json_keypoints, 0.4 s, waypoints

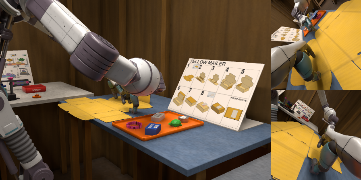R 475 -238 20, 1 42 -91, 0 91 42, 32, tips 24 21 135, 25 93 135, 8 54 93. L 561 -19 21, 25 -1 -97, -1 100 -2, 43, tips 19 -15 151, 21 -103 153, 9 -54 93. Base. Camera -242 -1340 362, 56 81 -19, 82 -57 0
{"right": {"points": [474.4, -287.7, 128.7, 475.5, -261.3, 8.8, 475.5, -214.0, 30.5], "thumb": [24.4, 21.0, 135.5], "index": [24.6, 92.6, 135.3], "middle": [8.4, 54.4, 93.3]}, "left": {"points": [531.2, -17.2, 137.6, 560.7, 12.5, 20.9, 561.1, -50.4, 21.9], "thumb": [18.7, -15.2, 151.3], "index": [21.3, -102.5, 153.2], "middle": [8.6, -54.5, 93.1]}, "base": [0.0, 0.0, 0.000]}

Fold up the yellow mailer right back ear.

{"right": {"points": [475.9, -300.6, 138.4, 476.3, -246.9, 28.4, 476.5, -208.4, 57.8], "thumb": [24.8, 25.1, 133.2], "index": [24.7, 92.3, 135.2], "middle": [8.4, 53.6, 92.8]}, "left": {"points": [533.9, -16.1, 126.8, 562.9, 19.5, 10.4, 563.4, -51.0, 10.4], "thumb": [18.4, -10.3, 151.7], "index": [22.0, -106.6, 153.5], "middle": [8.6, -54.2, 93.2]}, "base": [0.0, 0.1, 0.000]}
